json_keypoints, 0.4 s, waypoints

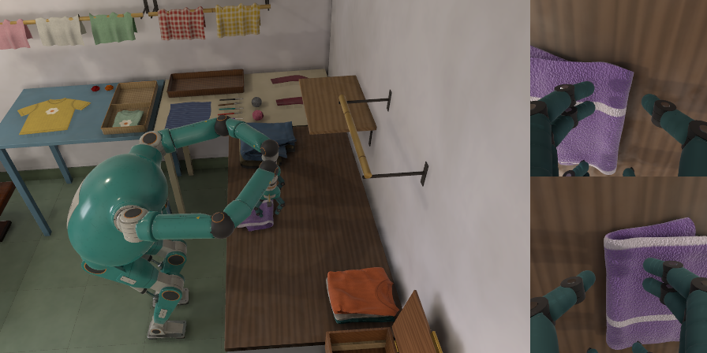R 591 -70 837, -4 -1 -100, -100 -1 4, 49, tips 0 -33 145, 12 33 146, -12 33 146. L 601 57 839, -4 0 -100, 100 1 -4, 48, tips 0 33 145, 12 -33 146, -12 -33 146. Base. Camera 565 -1330 2170, 1 74 -67, 100 -6 -5
{"right": {"points": [595.0, -68.6, 957.2, 625.4, -69.3, 836.0, 556.0, -70.1, 838.5], "thumb": [0.0, -33.4, 145.3], "index": [11.5, 33.1, 146.3], "middle": [-11.5, 33.2, 146.3]}, "left": {"points": [606.3, 56.7, 959.0, 635.5, 57.1, 837.7, 567.1, 56.4, 840.6], "thumb": [0.0, 32.9, 145.2], "index": [11.5, -32.9, 146.4], "middle": [-11.5, -32.5, 146.5]}, "base": [0.0, 0.0, 0.000]}

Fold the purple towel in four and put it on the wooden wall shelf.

{"right": {"points": [509.9, -69.4, 953.0, 550.4, -69.5, 835.3, 484.3, -70.2, 831.2], "thumb": [0.0, -32.4, 145.9], "index": [11.5, 31.1, 147.1], "middle": [-11.5, 31.2, 147.1]}, "left": {"points": [515.4, 59.7, 953.5, 556.3, 59.3, 836.1, 490.7, 58.6, 831.6], "thumb": [0.0, 32.3, 145.5], "index": [11.5, -30.9, 146.4], "middle": [-11.5, -31.5, 146.4]}, "base": [0.2, 0.2, 0.000]}
